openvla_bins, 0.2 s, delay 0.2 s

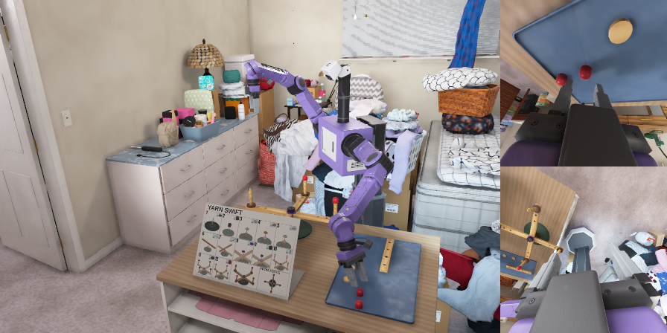R 24 -313 2100, 6 94 34, -19 -33 92, 94. L 396 416 1431, 30 95 -3, 82 -24 53, 42. Base. Camera 1770, -6 -94 -34

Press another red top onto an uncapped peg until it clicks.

128 128 128 128 128 128 255 129 140 133 128 128 128 113 128 128 128
